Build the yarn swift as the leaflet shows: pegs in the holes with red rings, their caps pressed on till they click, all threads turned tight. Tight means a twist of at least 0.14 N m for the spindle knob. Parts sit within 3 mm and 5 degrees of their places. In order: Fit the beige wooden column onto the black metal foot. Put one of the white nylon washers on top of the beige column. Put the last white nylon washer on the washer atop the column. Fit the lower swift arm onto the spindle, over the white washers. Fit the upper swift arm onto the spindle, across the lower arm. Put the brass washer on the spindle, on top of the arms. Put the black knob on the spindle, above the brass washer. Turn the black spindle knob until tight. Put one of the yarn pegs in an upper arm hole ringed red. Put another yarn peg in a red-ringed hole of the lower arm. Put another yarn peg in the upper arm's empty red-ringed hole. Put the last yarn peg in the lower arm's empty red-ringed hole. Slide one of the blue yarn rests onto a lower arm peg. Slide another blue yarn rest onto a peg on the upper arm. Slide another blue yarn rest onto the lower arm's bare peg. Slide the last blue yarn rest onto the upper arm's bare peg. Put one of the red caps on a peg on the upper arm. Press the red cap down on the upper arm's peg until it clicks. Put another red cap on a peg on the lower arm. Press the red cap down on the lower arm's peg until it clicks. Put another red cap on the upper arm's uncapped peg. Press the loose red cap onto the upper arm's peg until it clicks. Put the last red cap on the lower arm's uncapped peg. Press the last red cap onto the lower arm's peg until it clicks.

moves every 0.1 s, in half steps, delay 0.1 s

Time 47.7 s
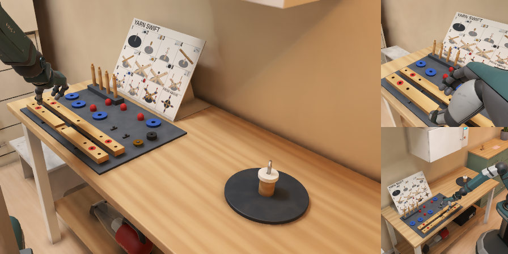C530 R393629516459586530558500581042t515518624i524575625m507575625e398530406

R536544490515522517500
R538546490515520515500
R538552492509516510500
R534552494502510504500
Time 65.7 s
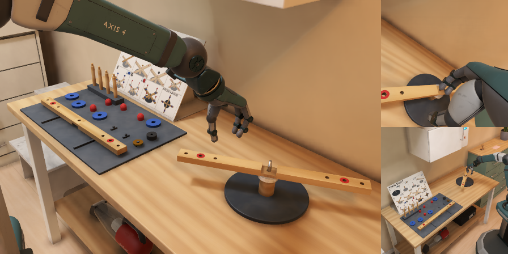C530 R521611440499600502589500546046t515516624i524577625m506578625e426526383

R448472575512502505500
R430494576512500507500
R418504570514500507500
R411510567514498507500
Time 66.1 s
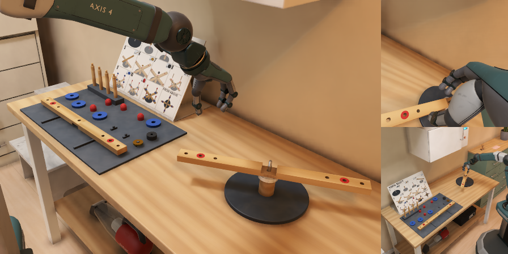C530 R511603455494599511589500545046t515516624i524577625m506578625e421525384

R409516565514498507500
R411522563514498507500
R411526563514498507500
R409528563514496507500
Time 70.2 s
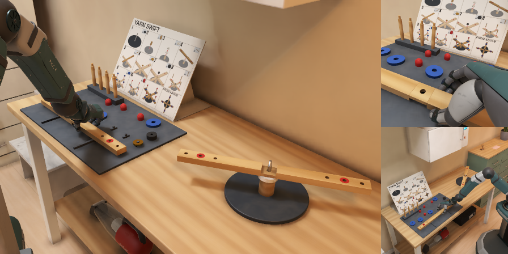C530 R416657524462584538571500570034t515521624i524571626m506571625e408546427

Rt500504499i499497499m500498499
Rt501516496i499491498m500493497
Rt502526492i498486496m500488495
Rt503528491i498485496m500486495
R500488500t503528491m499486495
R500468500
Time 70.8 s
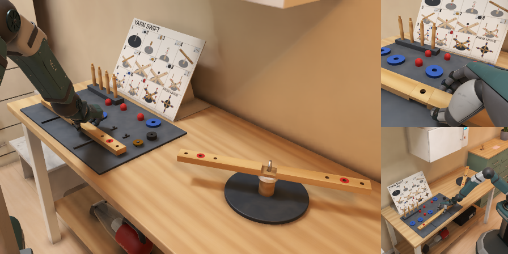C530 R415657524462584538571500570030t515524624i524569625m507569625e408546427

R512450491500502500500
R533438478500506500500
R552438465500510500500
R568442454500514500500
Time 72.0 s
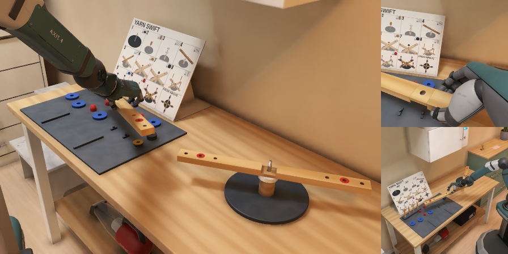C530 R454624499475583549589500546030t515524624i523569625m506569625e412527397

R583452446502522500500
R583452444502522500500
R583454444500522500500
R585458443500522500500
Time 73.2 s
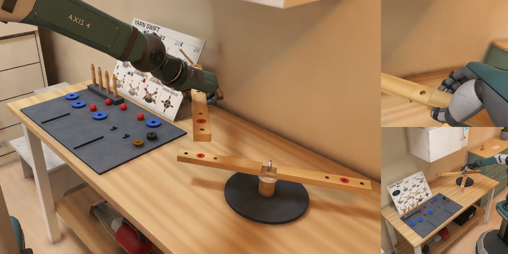C530 R509602463500582558600500500030t514524624i523569625m506569625e416523381

R593498437502520500500
R593498437502520500500
R593500437502520500500
R591502435502520498500
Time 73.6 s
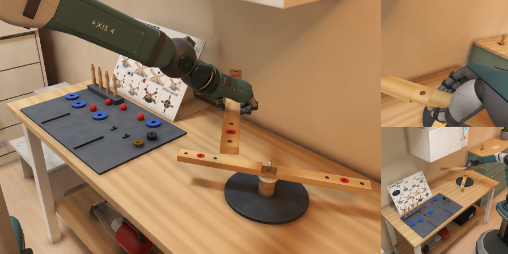C530 R528602450509581558599500485030t514524624i523569625m506569625e423525381

R587510437502518498500
R581526444500514498500
R560552459500510500500
R531580478
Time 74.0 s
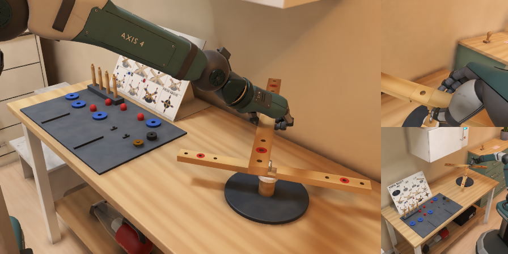C530 R546606438516581557596500473030t514524624i523569625m506569625e433529382

R510586491
R502578498
R500554498
R500522498
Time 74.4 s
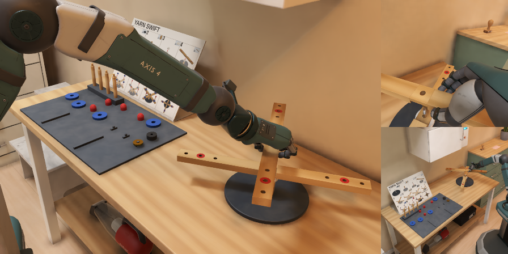C530 R548623436516581556596500472030t514524624i523569625m506569625e442534384

hold
R500498500
hold
R498510502502500498500
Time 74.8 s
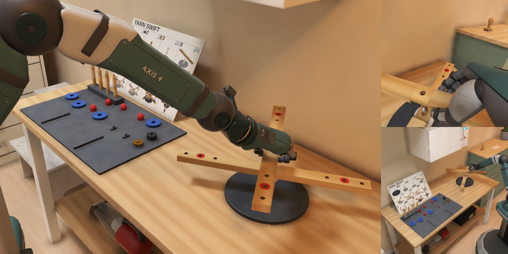C530 R549625436516581556596500472030t514524624i523569625m506569625e443535385

R498526502504502498500
R498538502504502498500
R500536502
R500528500502502500500
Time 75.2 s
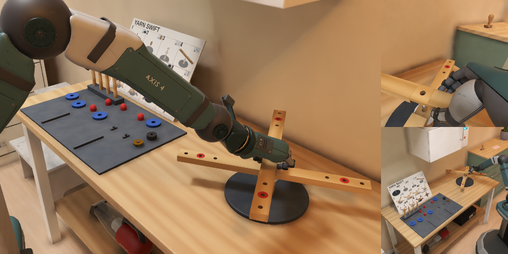C530 R549631436518580558596499471030t514524624i523569625m506569625e445537386

R498520500
R498516500
R498512500
R500512500
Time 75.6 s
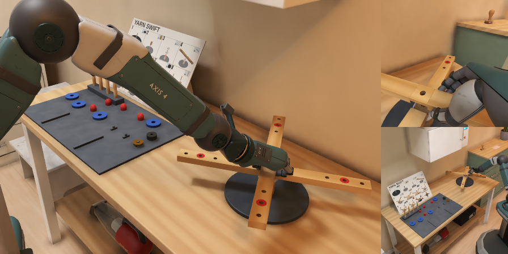C530 R548635436518579558596500471030t514524624i523569625m506569625e448539387

R500514500
R500514502
R498514502
R498510500
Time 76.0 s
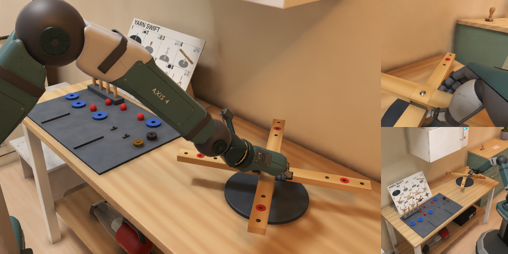C530 R549638436518579558596500471030t514524624i523569625m506569625e449540387

hold
R500500500
hold
hold
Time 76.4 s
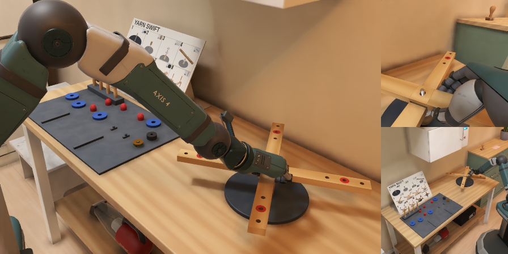C530 R549640436518579558596500471030t514524624i523569625m506569625e450541387

R498498502502500498500
R498500502
R498500502500500498500
R500500502
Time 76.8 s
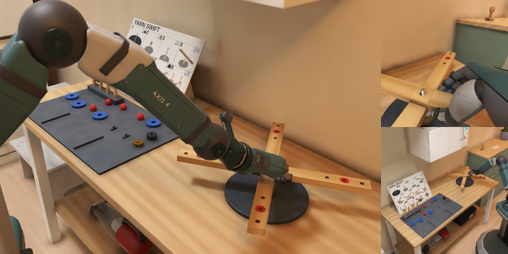C530 R548640437519579559596499471030t514524624i523569625m506569625e450541387

R500502502
hold
R498502500
R498502500
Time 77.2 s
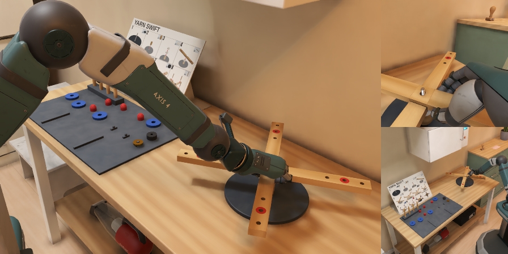C530 R549640437519579558596499471030t514524624i523569625m506569625e450541388

hold
R500500502
hold
hold
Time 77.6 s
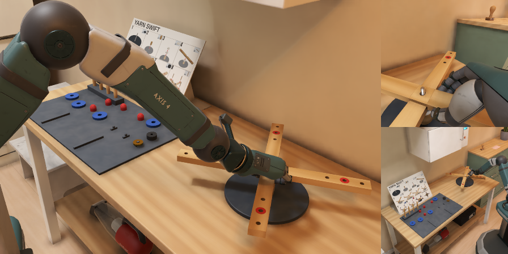C530 R549641437519579558596499471030t514524624i523569625m506569625e450541388

Rt504528491m500487496
hold
R498498502
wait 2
R498504502
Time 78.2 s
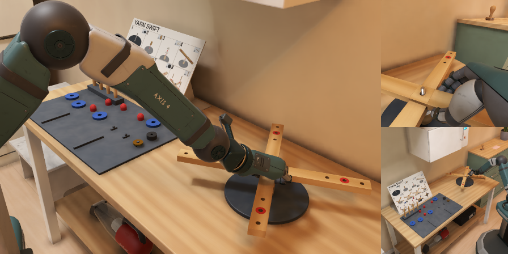C530 R548641437519579558596499471030t514524624i523569625m506569625e450541388

R498510502
R498508502500500500500
hold
hold
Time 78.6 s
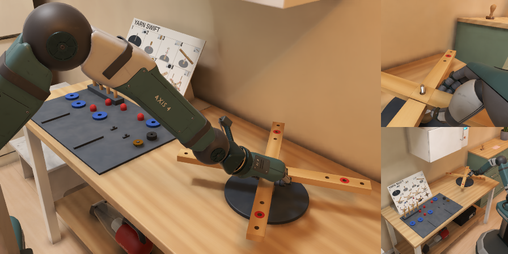C530 R548642437519579558596499471030t514524624i523569625m506569625e451542388

R500500502t502515497i500493499m500493498
Rt499500500i500499500m500499500
Rt500498500i500502500m500502500
Rt500496500i500504500m500504500
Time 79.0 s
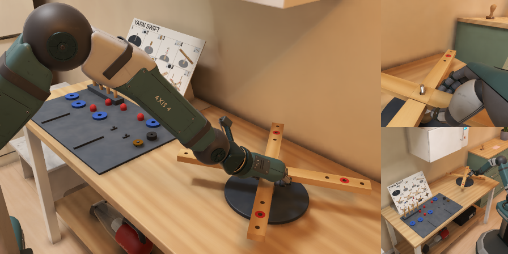C530 R548642437519579558596499471032t514523624i524570625m506570625e451542388

Rt501493500i500508500m500508500
Ri500507500
Rt501497500i500503500m500504500
hold
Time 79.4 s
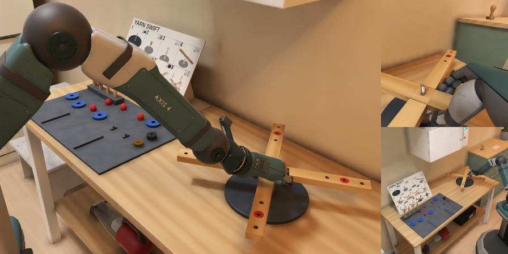C530 R548642437519579559596499471045t515516624i523577625m506577625e451542388

hold
R500498500
R500486500
R500464500
R494442506498498500500
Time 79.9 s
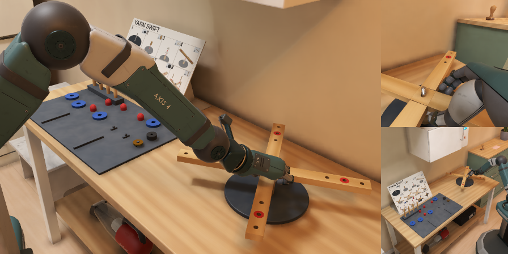C530 R548640437519579559596499471046t515516624i523577625m506578625e451542388

R487426519496494500500
R476434537492486502500
R465460556484478505500
R459486564480474505500
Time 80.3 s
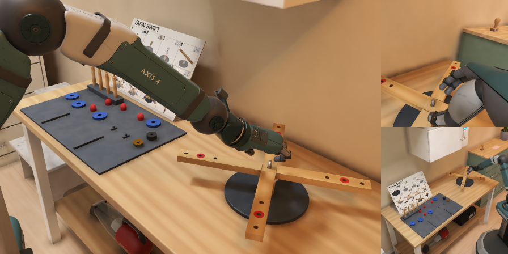C530 R545627442514582556598498478046t515516624i523577625m506578625e443536387

R457498566480472503500
R457502566480470501500
R461504564480470501500
R461508562480470501500
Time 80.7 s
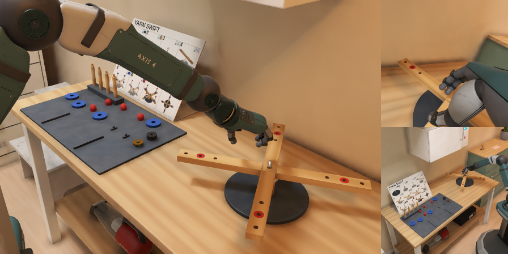C530 R535626455501590544600499500046t515516624i523577625m506578625e441535391

R461508560482470499500
R463508558482470497500
R463508556482470497500
R463508556484470495500
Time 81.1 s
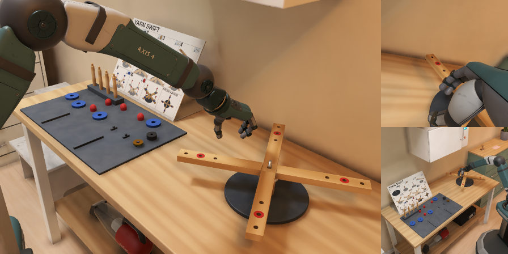C530 R527628467494595530597499523046t515516624i523577625m506578625e440537396

R463508554484468495500
R465508554484468495500
R465508554486468493500
R463510552486470493500
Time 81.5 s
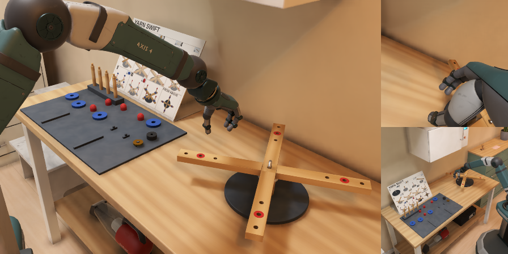C530 R521630477492598518590500543046t515516624i523577625m506578625e440540401

R463508552488470493500
R465508552487468491500
R465510552487468491500
R459510558489470491500
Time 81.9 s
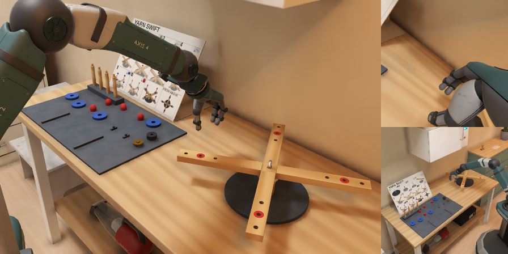C530 R513632489496600505576500565046t515516624i523577625m506578625e439542407

R453514565494474494500
R453518565498480496500
R457526558500486498500
R470522542
